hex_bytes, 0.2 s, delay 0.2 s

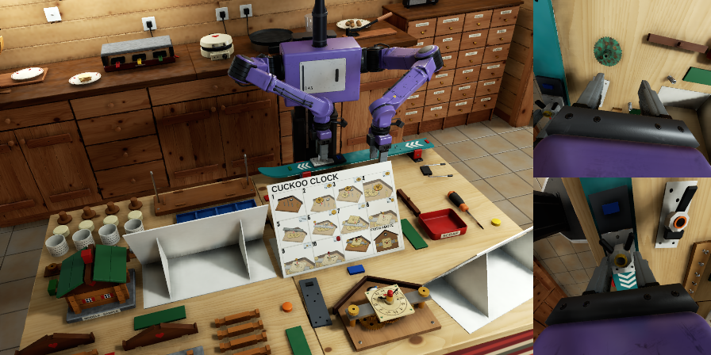R 164 979 1570, 0 100 1, 24 1 -97, 41. L 362 938 1435, 0 100 0, 25 0 -97, 61. Base. Camera 1078, -4 57 82, 100 6 0

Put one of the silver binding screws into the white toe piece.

69D9A27A67F3803AC691980080080080080080058C800800800
